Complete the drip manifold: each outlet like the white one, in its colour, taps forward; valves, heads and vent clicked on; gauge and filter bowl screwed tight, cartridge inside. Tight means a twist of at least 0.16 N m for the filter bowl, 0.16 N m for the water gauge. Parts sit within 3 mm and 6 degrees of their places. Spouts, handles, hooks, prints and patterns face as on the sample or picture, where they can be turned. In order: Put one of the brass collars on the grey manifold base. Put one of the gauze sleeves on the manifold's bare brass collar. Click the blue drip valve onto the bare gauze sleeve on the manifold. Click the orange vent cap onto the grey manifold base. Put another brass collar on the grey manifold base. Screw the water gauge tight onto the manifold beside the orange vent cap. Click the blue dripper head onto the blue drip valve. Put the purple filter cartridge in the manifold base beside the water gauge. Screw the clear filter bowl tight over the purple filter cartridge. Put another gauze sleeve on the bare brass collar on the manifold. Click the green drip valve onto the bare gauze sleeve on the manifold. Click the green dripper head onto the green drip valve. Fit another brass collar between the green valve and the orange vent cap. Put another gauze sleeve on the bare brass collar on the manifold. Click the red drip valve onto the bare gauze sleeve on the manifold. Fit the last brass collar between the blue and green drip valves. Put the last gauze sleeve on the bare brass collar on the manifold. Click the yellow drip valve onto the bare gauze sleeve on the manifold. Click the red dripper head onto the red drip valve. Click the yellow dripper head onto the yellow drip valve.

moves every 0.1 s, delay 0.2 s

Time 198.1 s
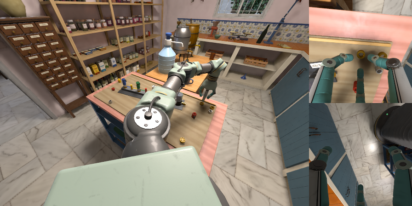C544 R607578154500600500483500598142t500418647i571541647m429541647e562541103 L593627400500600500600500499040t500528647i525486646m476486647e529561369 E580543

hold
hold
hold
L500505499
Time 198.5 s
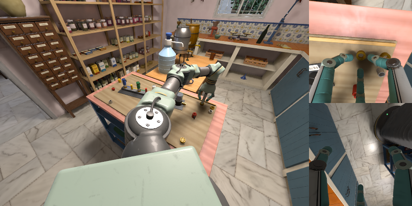C544 R607578154500600500483500598142t500418647i571541647m429541647e562541103 L592630399500600499600500499040t500528647i525486646m476486647e529562369 E580543

L500512500
L500518500
L499518500t500495500i497502500m504503500
L499515499t500494500i496502500m505503500
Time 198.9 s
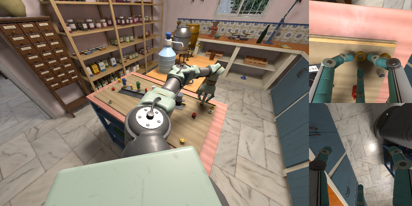C544 R607578154500600500483500598142t500418647i571541647m429541647e563541103 L592633400500600499600500499040t500528647i525486646m476486647e530564369 E580543

L498510499i496502500m505503500
L499505499t500494500i496502500m505503500
Lt500495500i496502500m505503500
Lt500494500i496502500
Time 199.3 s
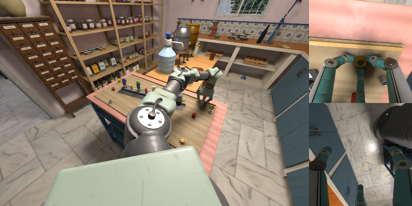C544 R607578154500600500483500598142t500418647i571541647m429541647e562541103 L592638399500600499600500499031t500523647i521487646m480488647e530566368 E580543

Lt500497500i496503500m505503500
Lt500497498i497502498m504503498
Lt500494497i493505496m508505496
L499500500t500490495i489507494m512507493
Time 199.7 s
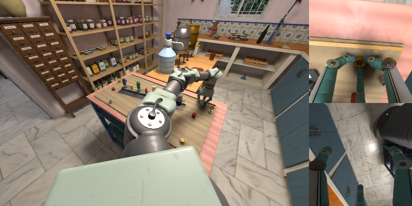C544 R607578154500600500483500598142t500418647i571541647m429541647e563541104 L593638400500600499600500499025t500519647i519489647m483489647e531566368 E580543

L498495500t500491496m511507494
L498486500i489506495
L498474500m510506495
L499458499t500494498i492504497m507504497
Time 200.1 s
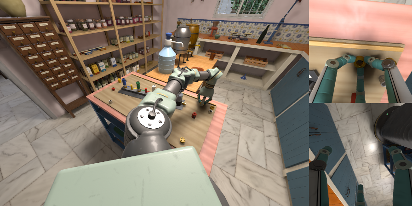C544 R607578154500600500483500598142t500418647i571541647m429541647e562541103 L592637399500600499600500499023t500518646i519489646m484490646e530566368 E580543

L498445499
L497436499
L491435501500498500500
L475443505500493500500
